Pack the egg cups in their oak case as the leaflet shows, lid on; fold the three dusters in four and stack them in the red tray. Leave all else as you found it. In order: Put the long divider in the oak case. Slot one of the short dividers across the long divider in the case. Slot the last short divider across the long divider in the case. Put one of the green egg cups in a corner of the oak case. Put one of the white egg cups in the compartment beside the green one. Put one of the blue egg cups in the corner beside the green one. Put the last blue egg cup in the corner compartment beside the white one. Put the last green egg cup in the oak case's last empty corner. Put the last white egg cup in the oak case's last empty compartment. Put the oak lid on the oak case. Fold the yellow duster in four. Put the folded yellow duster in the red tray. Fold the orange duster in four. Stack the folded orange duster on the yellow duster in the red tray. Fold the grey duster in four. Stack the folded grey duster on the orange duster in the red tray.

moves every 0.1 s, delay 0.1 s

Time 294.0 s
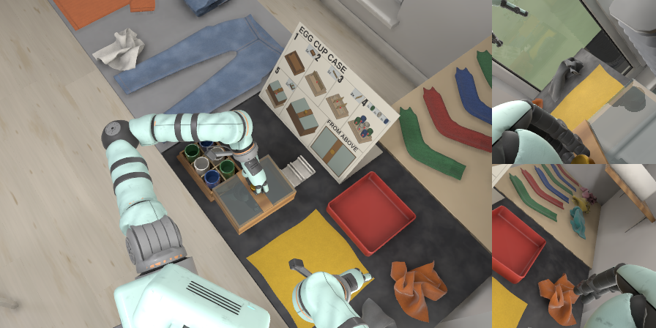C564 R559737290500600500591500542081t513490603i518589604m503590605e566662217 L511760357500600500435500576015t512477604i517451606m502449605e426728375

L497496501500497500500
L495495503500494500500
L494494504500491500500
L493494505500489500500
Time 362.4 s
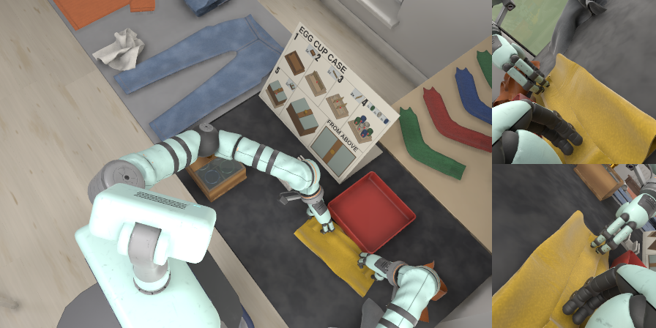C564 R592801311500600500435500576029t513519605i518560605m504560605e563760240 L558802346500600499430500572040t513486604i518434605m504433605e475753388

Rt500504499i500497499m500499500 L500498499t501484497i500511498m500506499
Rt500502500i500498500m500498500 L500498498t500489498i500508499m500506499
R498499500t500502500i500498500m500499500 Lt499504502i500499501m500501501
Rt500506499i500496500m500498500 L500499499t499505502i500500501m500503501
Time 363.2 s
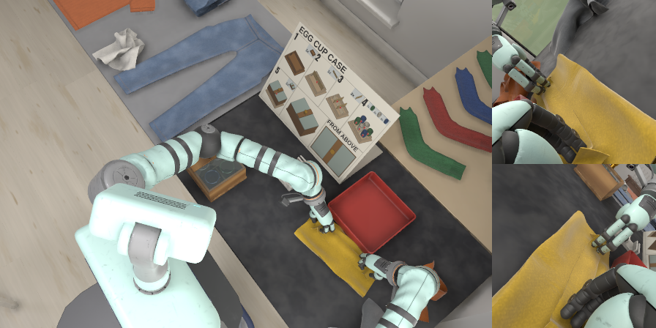C564 R592801311500600500435500576017t513525604i518554605m504556605e563760240 L559802344500600499430500572019t513476604i518445605m504444605e476753387

R498499501 L500498498t501489497i500506498m500503498
Ri500496500m500496500 L500498498t501485495i499509497m500504498
Rt500503500m500496500 L500498499t501488496
Ri500497500m500496500 L500498499m500503500
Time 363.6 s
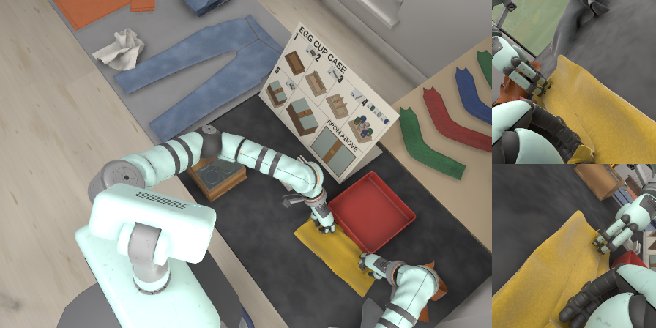C564 R592802311500600500435500576012t512527604i518550605m504552605e563760240 L560802344500600499430500572003t514465601i517451603m504447603e476753387

Rt500503500i500497500m500496500 L501499498i500504499m500502500
Rt500503500i500495500m500495500 Lt501494498
Rt500503500i500495500m500495500 L500498499i500505499m500502500
Rt500503500i500495500m500495500 L500498499t501493498i500506499m500502500
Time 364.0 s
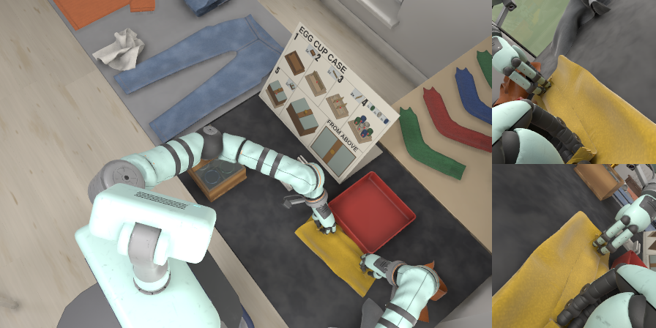C564 R592801311500600500435500576004t513530604i518546605m504547605e563760240 L560802343500600499430500572002t514465601i517451603m504449604e477753386

R498499501t500503500i500495499m500495500 Lm500503500
Rt500503501i500494499m500495500 Lt501492497i500507498
R499498500t500504500m500495500 Lt501491497m500503499
Rt500506500 Li500507498
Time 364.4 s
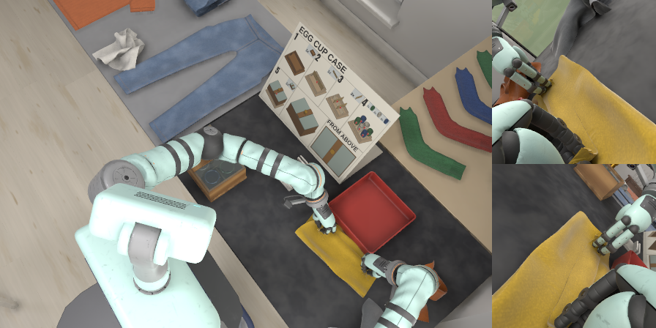C564 R592802312500600500435500576000t512531605i518542605m504542606e563761240 L561802343500600499430500572001t514466602i517452604m504451604e478753386

Rt500508499
Rt501508499m500497499 Lt500490496i499508497m500503499
Rt501508498
Rt502512496i499494498m500495498
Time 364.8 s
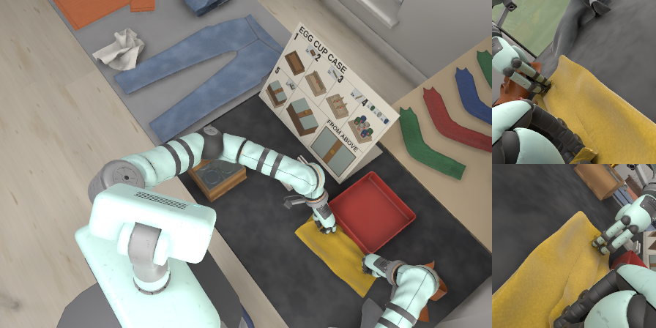C564 R592802312500600500435500576000t512535605i518541605m504540606e563760240 L561802343500600499430500572001t514465602i517452604m503452604e477753386

Rt502517493i498490496m500493496
Rt503519492i498488495m501493496
R498496500
R498493500t504517493
R499491500501499500500t503512495i501492496m500497497
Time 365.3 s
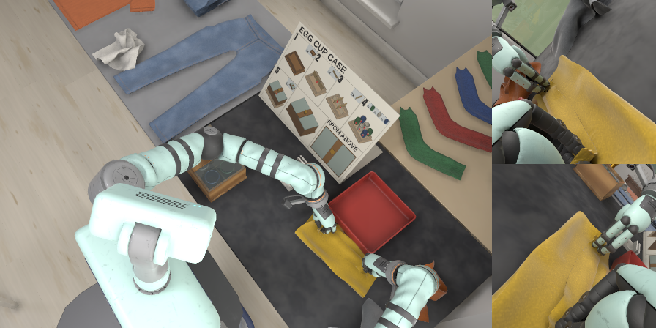C564 R592801312500600499435500576000t511537605i516541605m504539606e563760240 L561802343500600499430500572001t513465603i517452604m503452604e477753386

R499491499501498500500t502506498i502497499m499500498
R500493499500496499500t501495499i502507500m499508499
R501495499500495500500t501499500i501503501m499504500
R501496499500496500500t501494500i500509501m499508500
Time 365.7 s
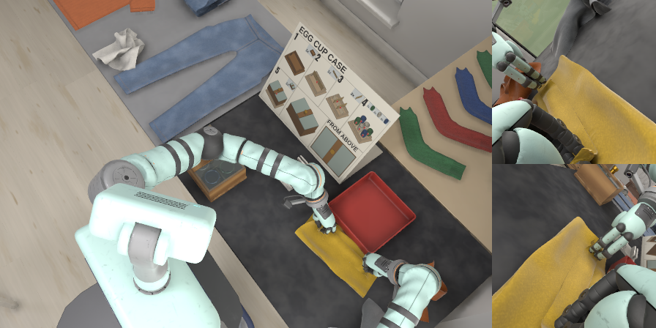C564 R592798311501600500433500574000t512535604i518542605m504541605e564759240 L561802343500600499430500572001t513465603i517452604m503452604e477753386

R501497499t501497500i500503500m499503500
R501498498t500492500i500507499m500508500
R501499498t500498500i500501499m500502500
Rt500494500i500506500m500506500
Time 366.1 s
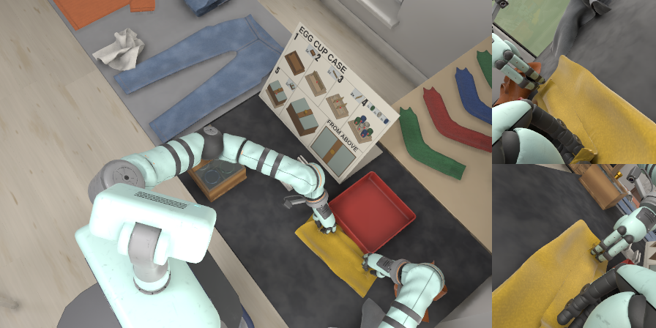C564 R593798311500600500430500571006t513530604i518548605m503548605e565758241 L561802343500600499430500572001t513465603i517452604m503452604e477753386

R500499499t500490500i500510500m500510500
R500500499t500485500i500515500m500515500
R499500500t500486500i500514500m500514500
R498501500
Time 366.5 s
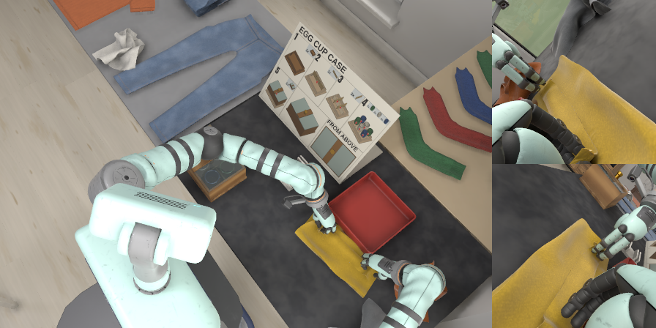C564 R594799310500600500430500571031t512518605i518561605m503562605e565758241 L561802343500600499430500572001t513465603i517452604m503452604e477753386

R498502500
R499503500
R499503500
R499503500
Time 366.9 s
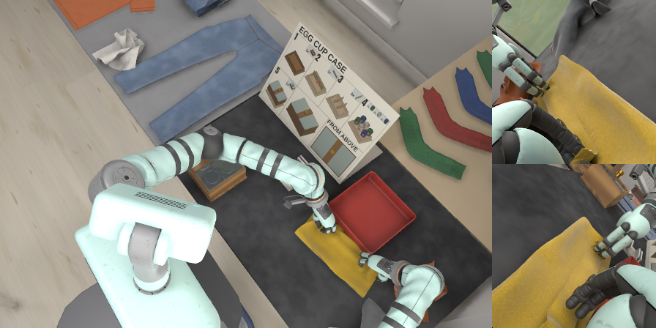C564 R593800310500600500430500571044t512511605i518568605m503568605e564759241 L561802343500600499430500572001t513465603i517452604m503452604e477753386

R499502500
R498500500
hold
hold
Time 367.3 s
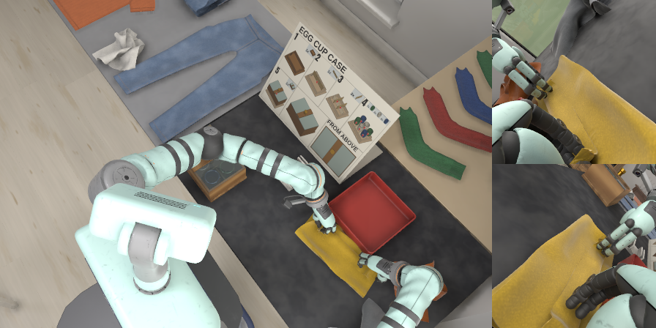C564 R593802310500600500430500571044t512511605i518568605m503568605e564759241 L561802343500600499430500572001t513465603i517452604m503452604e477753386

hold
Rt500503500i500499500
R498498501t501508499i500496500m500498500
Rt500503500m500496500
R498499501t500505500m500498500
R497499501t500500501i500498500m500499500
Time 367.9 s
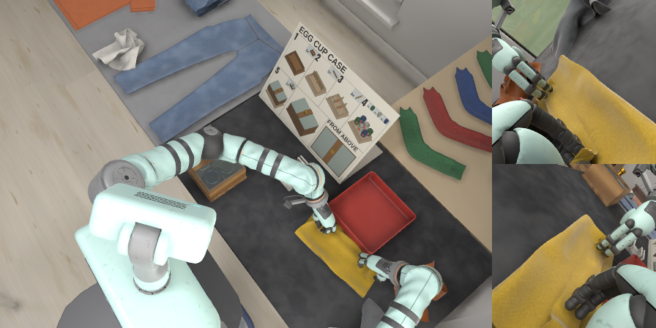C564 R593802311500600500430500571037t513516604i518565605m503566605e564759241 L561802343500600499430500572001t513465603i517452604m503452604e477753386

R497498501t500503500i500495500m500495500
R498498501i500496500
R498498501t500504500i500495500m500495500
R497498501t500501500i500499500m501500500
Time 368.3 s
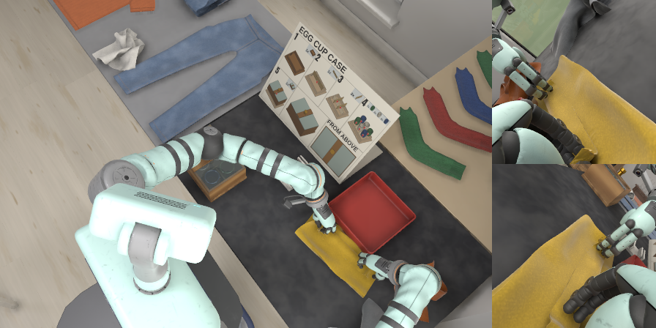C564 R593802311500600500430500571031t513518605i518561605m503562605e564760242 L561802343500600499430500572001t513465603i517452604m503452604e477753386

R497498501t500507499i500496499m500499500
R498498501t501513497i500492498m500496499
R498498501t501516496i499490498m500494499
R498499501t501513496i499492498m500494498
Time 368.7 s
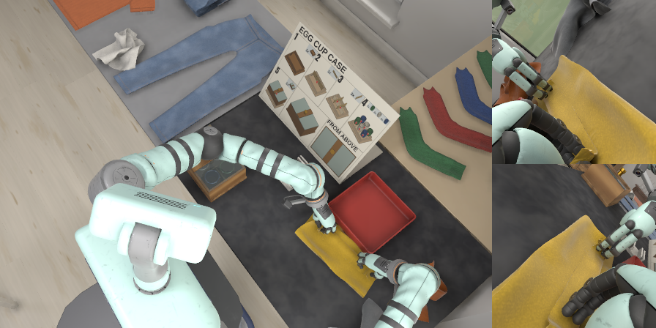C564 R592802312500600500430500571020t513525604i518556604m504559605e564760242 L561802343500600499430500572001t513465603i517452604m503452604e477753386

R497499501t500505499i500496500m500497500
R497498501t499493503i501502502m500498501
R498498501t499493504i501502503m500498502
R498498501t499495503i500500502m500497501
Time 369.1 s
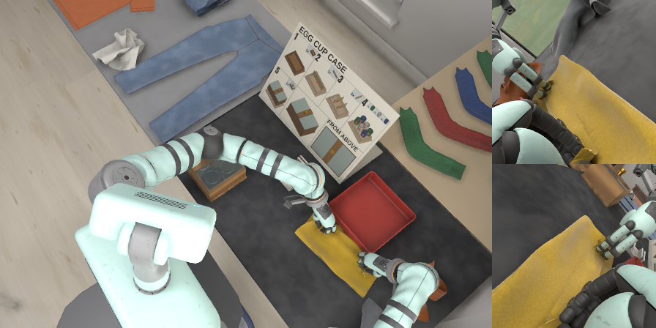C564 R592802312500600500430500571005t514534602i517549604m504554604e563760242 L561802343500600499430500572001t513465603i517452604m503452604e477753386

R498498501t500501501i500497500m500496500
R498499501t500501500m500499500
R497499501t500507498i500494498m500498499
R497498501t501513496i499491497m500496499
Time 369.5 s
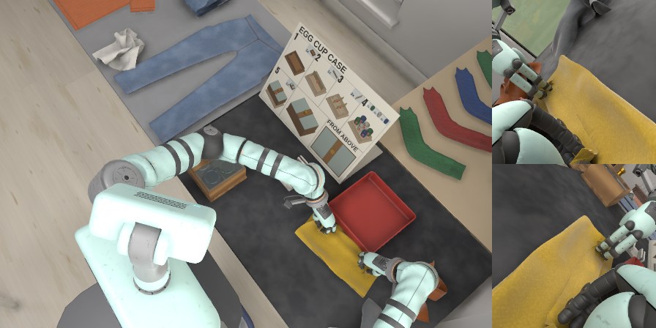C564 R591802313500600500430500571007t513530604i518548605m504551605e563760242 L561802343500600499430500572001t513465603i517452604m503452604e477753386

R498498501t501515494i499490496m500495498
hold
Ri500492497m500497499
Rt503507497
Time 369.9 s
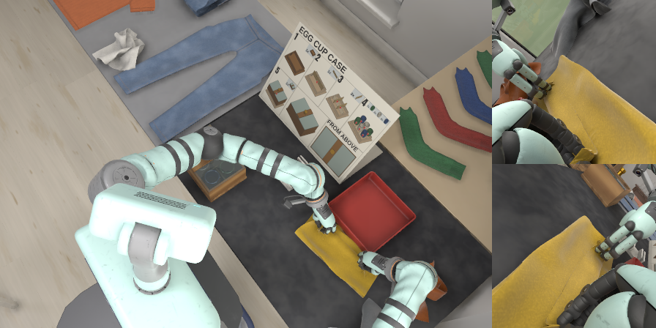C564 R591802313500600500430500571000t511539601i517544604m504547604e563760242 L561802343500600499430500572001t513465603i517452604m503452604e477753386

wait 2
Rt503506498i499494497
R498497500 L498497499
R496493498 L497493498
R494487497 L495488497
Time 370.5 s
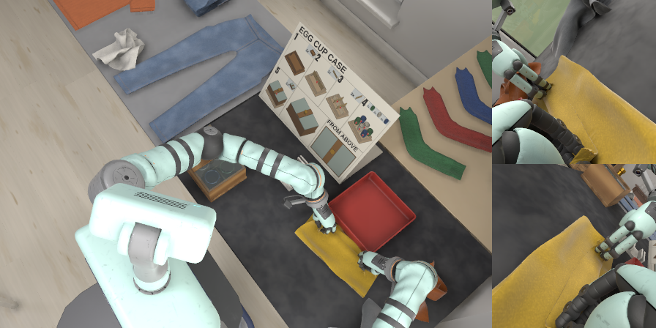C564 R591802313500600500430500571000t511541601i518542604m503546604e563760242 L561801343500600499430500572001t513465603i517452604m503452604e477753386

R492482495m500498499 L492483496
R490479494i499494498 L490480495
R490482495500501500500t502496504i500500502m500497502 L491482496500501500500
L495490498
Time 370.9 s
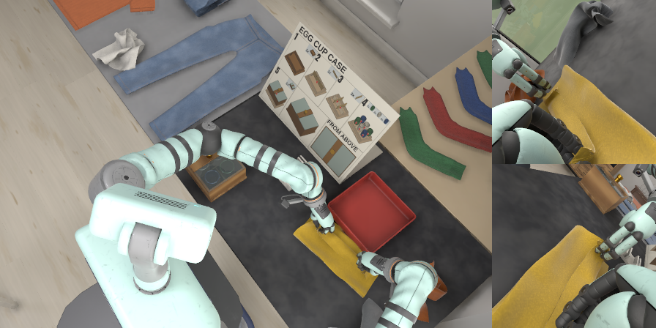C564 R588795311501600500430500571000t511541601i518542604m503546604e564758238 L558795341500600500430500572001t513466603i517452604m503452604e476750389

R498497499i500498501m500496501
Rt502502499i499495498m500497498
Rt502502499i499496499m500498499
Rt502502499i499498499
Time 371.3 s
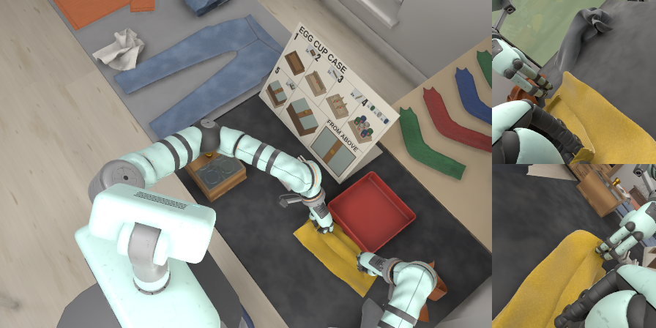C564 R587793311501600500431500572000t511537605i518542606m503544606e564758236 L557793341500600500431500572001t513466603i517452604m503452604e476749390

Rt502504499m500498499
Rm500498499
Rt502503499i500499500
Rt502503499
Ri501500500
hold
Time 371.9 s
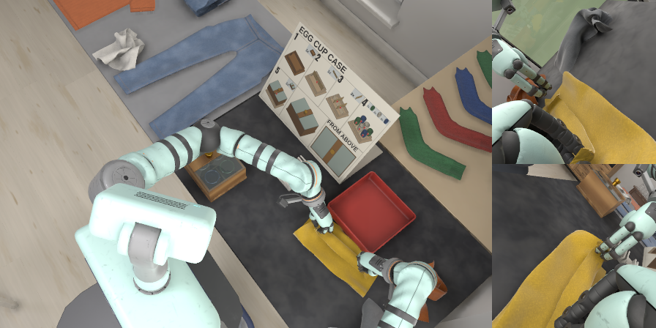C564 R587793311501600500431500572000t511536604i518542605m503543605e564758236 L557793341500600500431500572001t513466603i517452604m503452604e476749390

R498495498500502500500t501501500i501500500m501500500 L497493499
R498491496500504500500t501499500i500501500 L494487499
R498486493500506500500t501493500i501508500m500506500 L492482499
R498483490500507500500t501495500i500505500m500502500 L490477498500501500500
